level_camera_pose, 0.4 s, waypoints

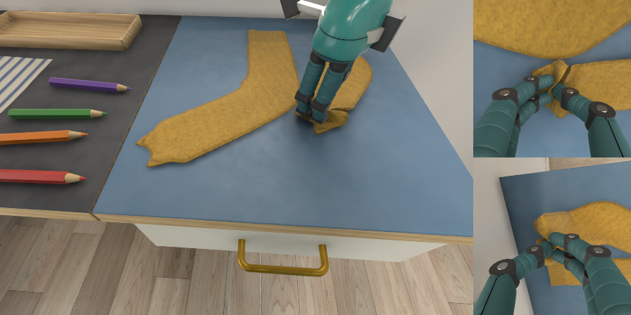R 210 124 463, 1 99 11, -10 11 -99, 0, tips 0 -7 146, 12 5 147, -12 5 147. L 116 222 250, -1 100 1, 65 0 76, 0, tips 0 8 146, 12 -6 148, -12 -6 147. Base. Head -17 54. Camera 1021, 0 81 59, 100 0 0
R552531366501599511490511401000t500500500i500500500m500500500 L529556312499600501565500576000t500500500i500500500m500500500 B500500500 E500500

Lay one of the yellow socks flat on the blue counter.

Rt500516492i500486493m500488494 L528550313499600501566500575000t500482491i500516493m500514494
